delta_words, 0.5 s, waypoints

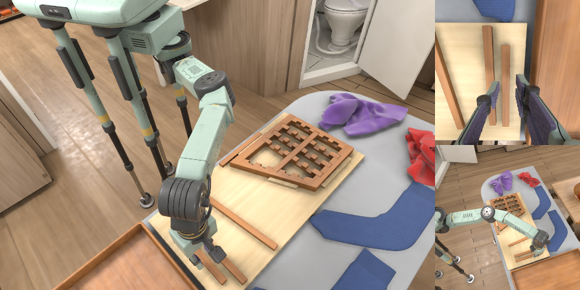R -94 655 255, 0 100 1, -73 0 -68, 28. Camera 735, -6 74 67, 100 9 0

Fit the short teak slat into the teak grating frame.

R right 1 down 43 away 1 tipnear 1
